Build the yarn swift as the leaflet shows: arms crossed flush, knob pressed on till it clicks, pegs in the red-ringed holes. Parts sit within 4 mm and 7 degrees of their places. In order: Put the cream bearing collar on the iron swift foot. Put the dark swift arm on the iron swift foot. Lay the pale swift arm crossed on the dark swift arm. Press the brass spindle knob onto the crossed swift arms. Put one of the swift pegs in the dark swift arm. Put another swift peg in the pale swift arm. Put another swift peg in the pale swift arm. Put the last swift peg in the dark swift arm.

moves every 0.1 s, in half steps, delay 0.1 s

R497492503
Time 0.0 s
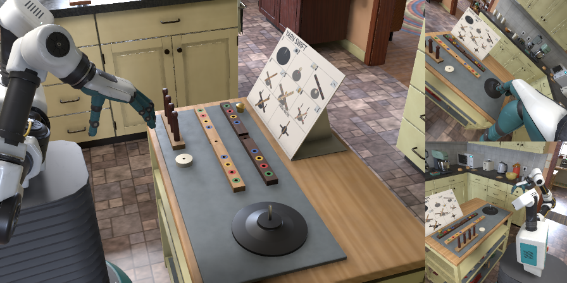C534 R445629455500600500593500537096t515488623i521606624m504606625r487607622l472604602e392642404

R497488503e506500500
R494478503e508492500
R494464503e511480500
R494450503500500497500e510464498
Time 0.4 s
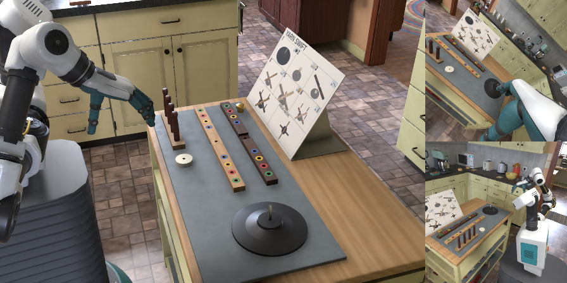C534 R445627455500600500593500537096t515488623i521606624m504606625r487607622l472604602e392641404

R496438504e447418495
R496434504e411388496
R496438504e438406499
R497446506e487442496
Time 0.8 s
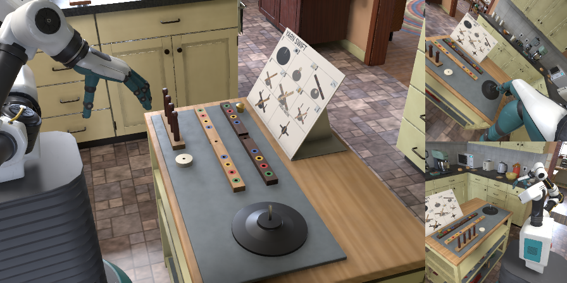C534 R444616454501600500593499537096t515488623i521606624m504606625r487607622l472604602e381625403

R503450506e503456494
R504450504e503454494
R502450504e503454494
R499452507e501454496
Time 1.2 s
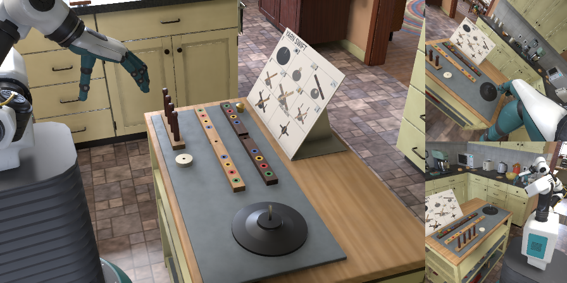C534 R444607455501600500593499537096t515488623i521606624m504606625r487607622l472604602e377612403

R499452507e498452496
R500450506e494448497
R502450504e494448497
R502454504e500452497
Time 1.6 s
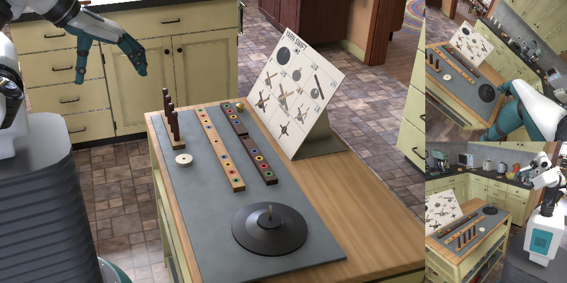C534 R444598455501600500593499537096t515488623i521606624m504606625r487607622l472604602e375601403

R503454506e497452497
R503456506499500501500e503458497
R503464506e543494489
R504478507e548512487
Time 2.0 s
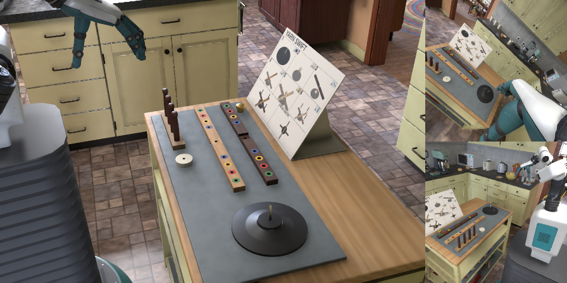C534 R444590455500600500593500537096t515488623i521606624m504606625r487607622l472604602e372589403

Re530514495
hold
hold
hold
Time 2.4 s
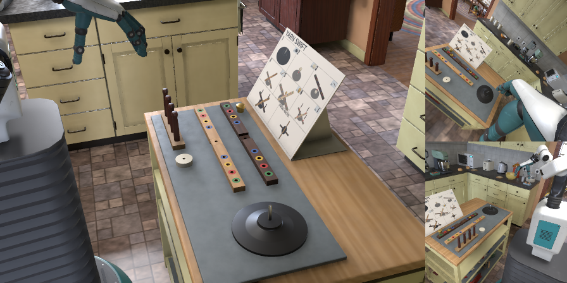C534 R445589455500600500593500537096t515488623i521606624m504606625r487607622l472604602e378590401

hold
hold
Ri499500500m500495500r500499500
Ri497500500m500471496r500482501l500495503
Ri495500500m501446477r501452490l503467506
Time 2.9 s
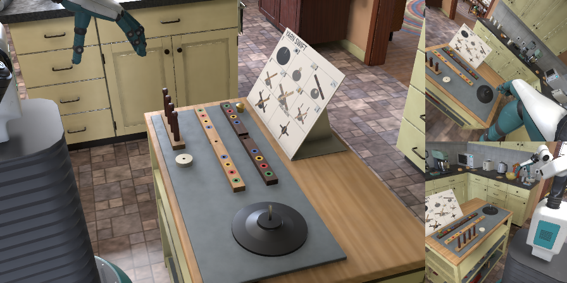C534 R445589455500600500593500537096t515488623i521606624m504605625r487607622l472604602e377590401

Ri495500500m502447460r502437461l507440489
Rm502467455r502455449l507442460
Rm501489470r501481460l502469454
Rr501498479l501494468
